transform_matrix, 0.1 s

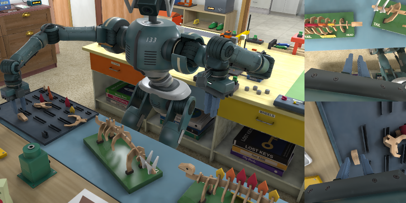R 547 -369 58, 0 0 -100, -100 -1 0, 31. L 370 477 279, 0 0 -100, -29 -96 0, 15. Base. Camera 1121 774 745, -72 -50 -49, -58 81 3
right matrix: 0.009 -1.000 0.003 0.547 -1.000 -0.009 -0.005 -0.369 0.005 -0.003 -1.000 0.058; gripper: 0.031
left matrix: 0.957 -0.291 0.003 0.370 -0.291 -0.957 -0.004 0.477 0.004 0.003 -1.000 0.279; gripper: 0.015
base: 0.000 0.000 0.000

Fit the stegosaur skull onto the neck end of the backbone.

right matrix: 0.009 -1.000 0.003 0.547 -1.000 -0.009 -0.005 -0.370 0.005 -0.003 -1.000 0.053
